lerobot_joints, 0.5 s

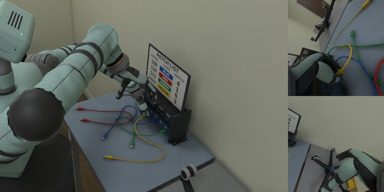R joints 138 48 -88 104 -109 98 -126, 405 0 1309, 0 0 -100, 100 0 0, 81, tips 13 -10 103, 18 89 104, 3 90 105. L joints 16 75 -36 85 119 -38 -65, 446 457 841, 23 16 -96, -57 82 0, 10, tips 13 -28 104, 21 -50 105, 5 -51 104. Torso joints 307. Base. Camera 420 -664 1824, 1 80 -61, 100 4 8
{"right_j1.pos": 138.5, "right_j2.pos": 48.4, "right_j3.pos": -87.6, "right_j4.pos": 103.6, "right_j5.pos": -109.2, "right_j6.pos": 98.2, "right_j7.pos": -125.9, "right_grip.pos": 100, "right_thumb_x.pos": 12.6, "right_thumb_y.pos": -10.3, "right_thumb_z.pos": 103.3, "right_index_x.pos": 17.8, "right_index_y.pos": 89.0, "right_index_z.pos": 104.3, "right_middle_x.pos": 3.4, "right_middle_y.pos": 89.6, "right_middle_z.pos": 105.3, "left_j1.pos": 15.8, "left_j2.pos": 75.2, "left_j3.pos": -35.7, "left_j4.pos": 84.8, "left_j5.pos": 118.7, "left_j6.pos": -37.8, "left_j7.pos": -65.1, "left_grip.pos": 13, "left_thumb_x.pos": 13.5, "left_thumb_y.pos": -27.5, "left_thumb_z.pos": 104.3, "left_index_x.pos": 20.6, "left_index_y.pos": -50.2, "left_index_z.pos": 105.5, "left_middle_x.pos": 4.9, "left_middle_y.pos": -50.7, "left_middle_z.pos": 104.3, "t1.pos": 306.7, "forward.pos": 0.0, "left.pos": 0.0, "turn_left.pos": 0.0}

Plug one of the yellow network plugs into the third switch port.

{"right_j1.pos": 138.5, "right_j2.pos": 48.4, "right_j3.pos": -87.6, "right_j4.pos": 103.6, "right_j5.pos": -109.2, "right_j6.pos": 98.2, "right_j7.pos": -125.9, "right_grip.pos": 100, "right_thumb_x.pos": 12.6, "right_thumb_y.pos": -10.3, "right_thumb_z.pos": 103.3, "right_index_x.pos": 17.8, "right_index_y.pos": 89.0, "right_index_z.pos": 104.3, "right_middle_x.pos": 3.4, "right_middle_y.pos": 89.6, "right_middle_z.pos": 105.3, "left_j1.pos": 16.9, "left_j2.pos": 73.8, "left_j3.pos": -35.2, "left_j4.pos": 81.9, "left_j5.pos": 120.2, "left_j6.pos": -39.6, "left_j7.pos": -66.1, "left_grip.pos": 0, "left_thumb_x.pos": 14.7, "left_thumb_y.pos": -40.1, "left_thumb_z.pos": 101.1, "left_index_x.pos": 18.7, "left_index_y.pos": -42.4, "left_index_z.pos": 102.6, "left_middle_x.pos": 4.6, "left_middle_y.pos": -45.8, "left_middle_z.pos": 102.3, "t1.pos": 306.7, "forward.pos": 0.2, "left.pos": 0.2, "turn_left.pos": 0.0}
